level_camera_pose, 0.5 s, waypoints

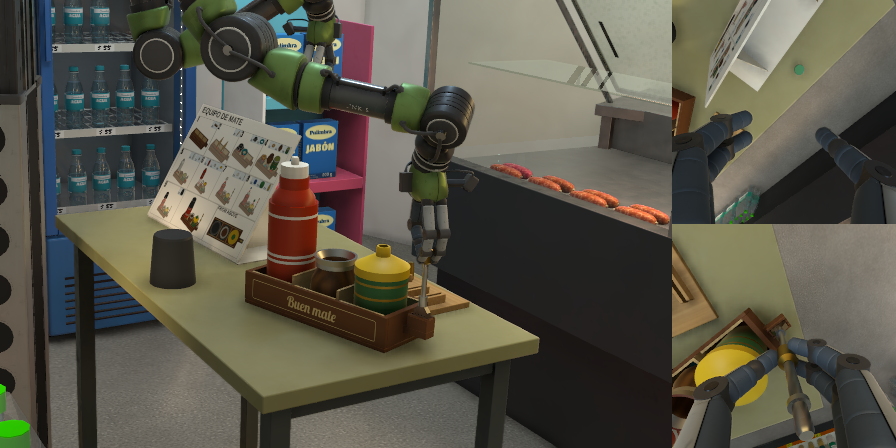R 168 500 1586, 4 99 -11, 31 -12 -94, 7, tips 0 -13 144, 12 12 146, -12 10 146. L -19 324 2183, 0 100 0, 35 0 94, 64, tips 0 41 146, 12 -40 147, -12 -40 147. Base. Camera 666, 1 28 96, 100 -5 0
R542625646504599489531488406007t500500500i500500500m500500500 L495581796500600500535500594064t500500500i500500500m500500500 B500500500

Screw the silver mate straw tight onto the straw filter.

R543625646492599491435488425000t500512495i500490496m500490496
